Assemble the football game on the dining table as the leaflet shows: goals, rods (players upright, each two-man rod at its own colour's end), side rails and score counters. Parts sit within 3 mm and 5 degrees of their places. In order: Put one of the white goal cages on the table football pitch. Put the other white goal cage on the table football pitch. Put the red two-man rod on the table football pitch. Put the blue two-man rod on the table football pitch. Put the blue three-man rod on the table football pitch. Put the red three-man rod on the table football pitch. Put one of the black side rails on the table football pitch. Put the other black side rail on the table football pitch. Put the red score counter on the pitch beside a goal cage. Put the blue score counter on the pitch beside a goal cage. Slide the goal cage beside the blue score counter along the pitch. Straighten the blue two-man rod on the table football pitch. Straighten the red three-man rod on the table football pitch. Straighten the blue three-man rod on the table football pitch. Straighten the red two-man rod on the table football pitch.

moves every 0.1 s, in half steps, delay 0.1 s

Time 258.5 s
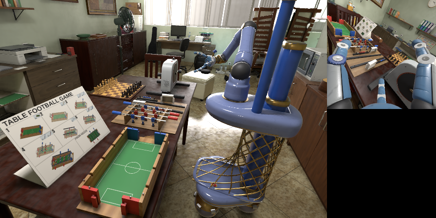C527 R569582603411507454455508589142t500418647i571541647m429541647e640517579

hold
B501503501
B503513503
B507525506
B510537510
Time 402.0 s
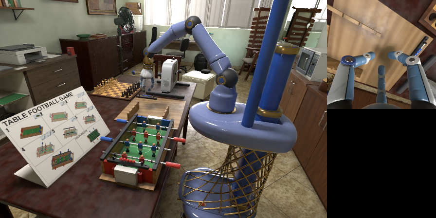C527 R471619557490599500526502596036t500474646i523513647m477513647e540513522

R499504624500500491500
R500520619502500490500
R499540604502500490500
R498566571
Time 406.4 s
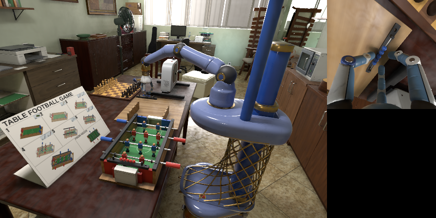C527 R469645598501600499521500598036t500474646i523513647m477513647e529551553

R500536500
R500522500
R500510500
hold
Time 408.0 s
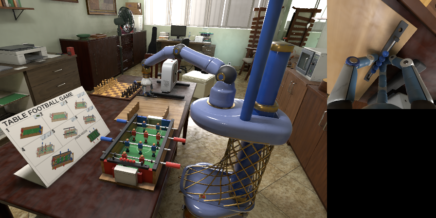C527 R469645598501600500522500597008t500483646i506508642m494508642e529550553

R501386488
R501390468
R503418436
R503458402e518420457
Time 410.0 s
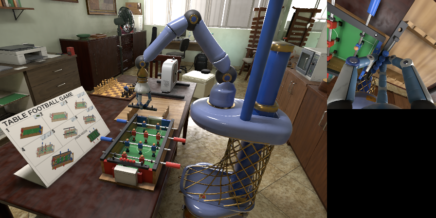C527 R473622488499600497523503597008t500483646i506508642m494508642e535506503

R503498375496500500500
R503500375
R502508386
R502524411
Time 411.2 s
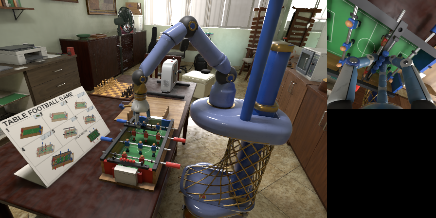C527 R474630451499600495523505597008t500483646i506508642m494508642e528513484

R505484511
R515470528
R531474560
R543490588
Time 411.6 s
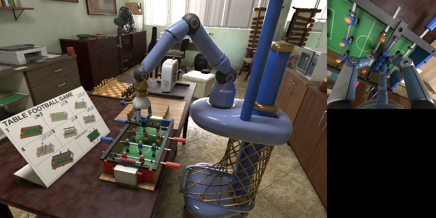C527 R476626455499600495523505597008t500483646i506508642m494508642e531511486

R550500602500500500500
R551502604e537472555
R547504591
R537508571
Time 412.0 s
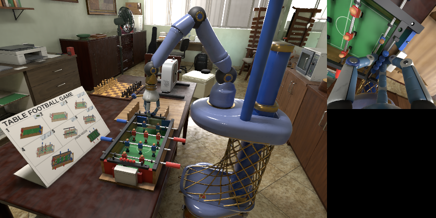C527 R487626478498600494523506597008t500483646i506508642m494508642e541502498

R521514541
R507516519
R503514505
R500508500
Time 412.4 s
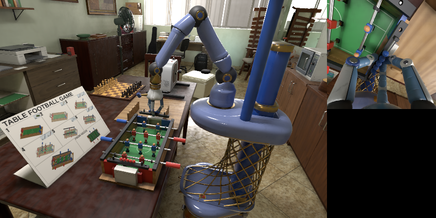C527 R490629484499600495523505597008t500483646i506508642m494508642e541502501

hold
hold
R500500500
hold
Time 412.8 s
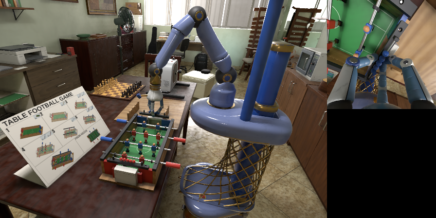C527 R490629484499600495523505597008t500483646i506508642m494508642e540503500

hold
hold
R498502501497500499500
R496506502493500499500
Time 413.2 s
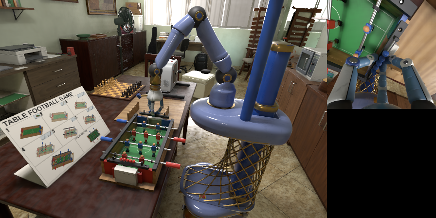C527 R490630484499600495523505597008t500483646i506508642m494508642e540503500

R498506501
R501506502497500499500
R503506501
R500506500
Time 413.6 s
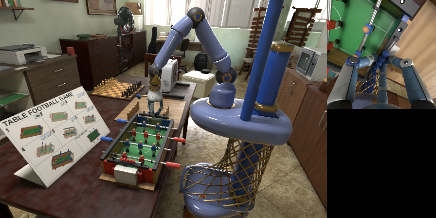C527 R490631484499600491523508597008t500483646i506508642m494508642e539504503

R500506500
R500508500
R498510501
R498506501
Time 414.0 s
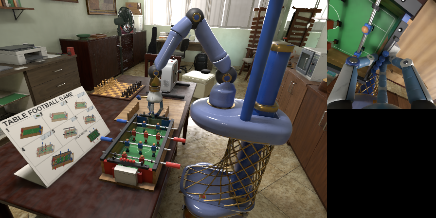C527 R490633484500600491523508597008t500483646i506508642m494508642e538505503

R500504500
hold
R500502500
hold
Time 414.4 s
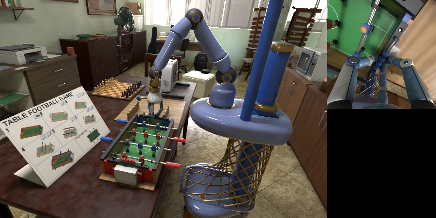C527 R490633484499600491523508597008t500483646i506508642m494508642e537505503

hold
R498500501i489490492m511490492
Rt500511495i495493496m506493496
Rt500500498i506500501m494500501
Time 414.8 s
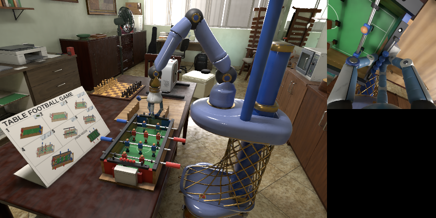C527 R490633484500600491523508597008t500483646i506508642m494508642e537505503

Rt500492501i516505504m484505504
R500500500t500490501i518506504m483506504
Rt500491501i516506503m484506503
Rt500497500i506503501m494503501
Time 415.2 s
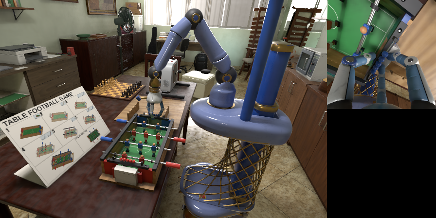C527 R490634484500600491523508597033t500474646i521512646m480512646e537505503

hold
Rt500501500i499500500m501500500
hold
Rt500495500i504502500m496502500
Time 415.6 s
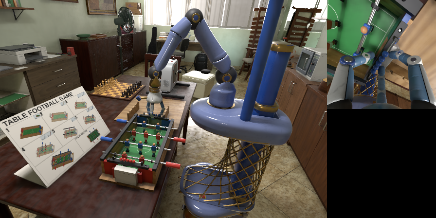C527 R490633484500600491523508597039t500473646i524514646m476514646e537505503

R499498503t500489500i509505500m491505500
R501498506t500485500i512507500m487507500
R501500506502500499500
R501500506504500500500
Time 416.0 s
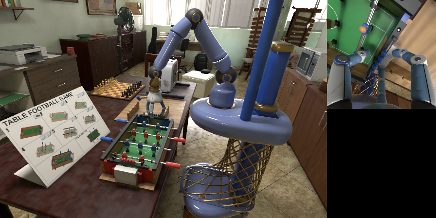C527 R490633485500600492523508597065t500459646i535520646m465520647e537505503

R499500507m498501500
R500500509i502501500
R500500509502500499500
R501498506i501500500
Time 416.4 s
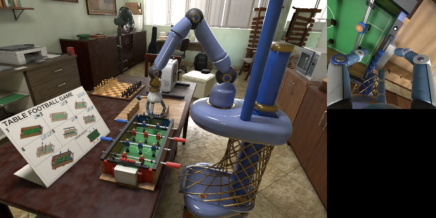C527 R490633487500600493523506597070t500457646i537521646m463521647e537505502

R501498506504500500500
R502500508
R501500506
R501502506502500499500
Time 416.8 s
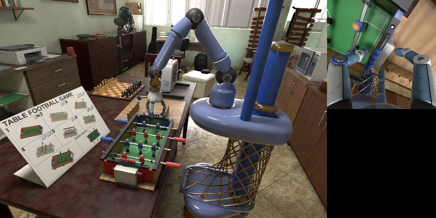C527 R490633488500600496523504597070t500457646i537521646m463521647e538505502

R500508504
R500514500
R500516500
R500514500
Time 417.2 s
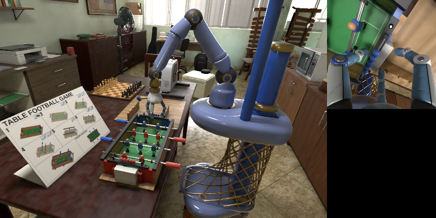C527 R490635489500600496523503597070t500457646i537521646m463521647e536506502

R500508500
hold
hold
hold
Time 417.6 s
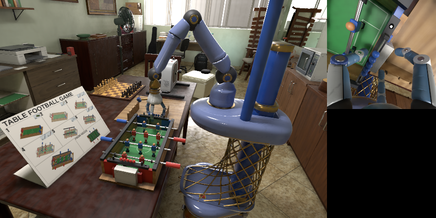C527 R490637489501600497523503597070t500457646i537521646m463521646e535507501

R499500498
R500498496m500501501
R498498492
R498498487
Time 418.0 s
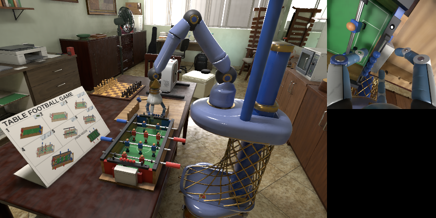C527 R490636488501600497523503597070t500457646i537521646m463522647e535506501

R495498482m500499500
R494500479
R493502472
R492504466i499495500m501495500
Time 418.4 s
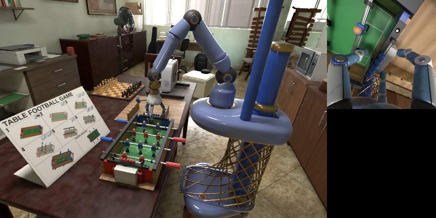C527 R489636485501600497523503597076t500457646i538529646m462529647e535507499

R488506459i498493500m501490500
R487508453i497489501m501486500
R487508448i497485501m502482500
R486508446i497482500m503479499
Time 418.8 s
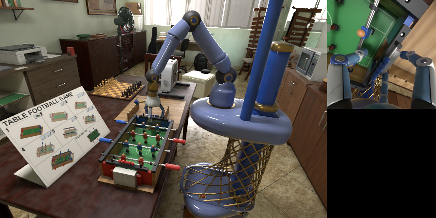C527 R488637479501600498523502597081t500457646i537535646m461535646e533508495

R487506448i497480500m504477499
R487504453i497483499m504480499
R487504453i498484499m505483499e489510488
R488504455i499484499m505483499e489510488
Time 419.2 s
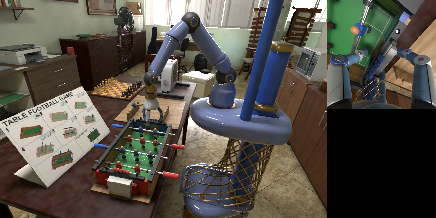C527 R485637470501600498523502597072t500457646i536524646m462524646e531510491

R489504456i499485499e491510487
R490504458
R489504461m504487498
R490504463i498490499
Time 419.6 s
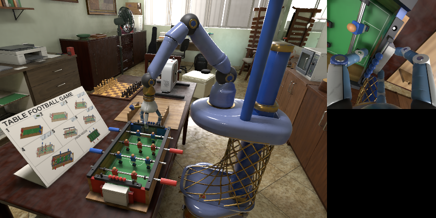C527 R484637464501600497523502597069t500457646i538519646m463520647e530511488

R492504466m503489498
R493504468i497491499m503489499
R493504472i497492499m502490499
R493502474i497493499m502491499
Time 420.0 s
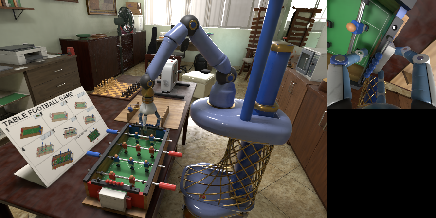C527 R483637460501600497523502597068t500457646i538518646m464519646e530512486

R493504477i497494499
R494504479
R495504482i497494499m502491499
R496504484i497493500m502490500
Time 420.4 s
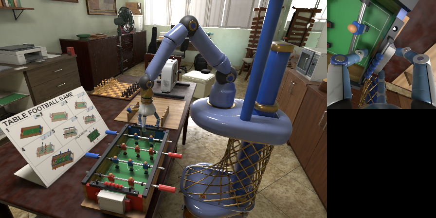C527 R482637457501600497523502597070t500457646i538521646m463522646e529513484

R496504484i497493500
hold
R497504486
hold
Ri497490499
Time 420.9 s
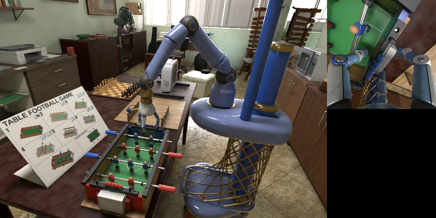C527 R482637457501600498523502597071t500457646i537523647m463524647e529513484

Rm503486499
Ri497489499
R498504492498500501500m503485498
R501502497500500500500
R501500502m502485498
R500498504
R501482502
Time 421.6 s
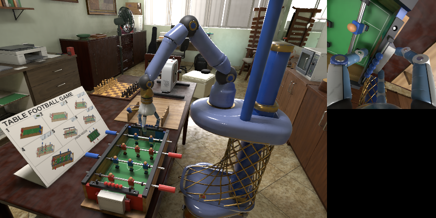C527 R482637458501600498522502597068t500457646i538519647m463519646e529513484

R501464497
R499446494i498496499m502492499
R500440496i500501499m501500500
R500450500i502507500m499509501
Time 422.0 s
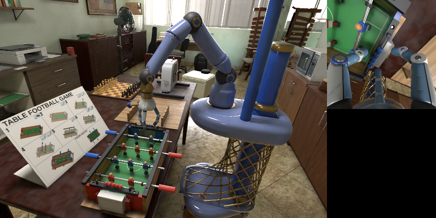C527 R482629458501600498522502597062t500457646i535513646m464510645e533509485

R500466500i502507501m498511501
R499482498i502505501
hold
hold
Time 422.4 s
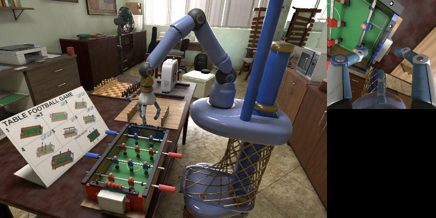C527 R482622457501600497522502597069t500457646i537521647m463521646e537506486

hold
R493484490503500505500t500505500i495498500m505498500
R484472477509500513500t500511500i490495500m510495500
R467478449520498526500t500512500i489494500m510494500
R453496430527496535500t500511500i491495500m510494500
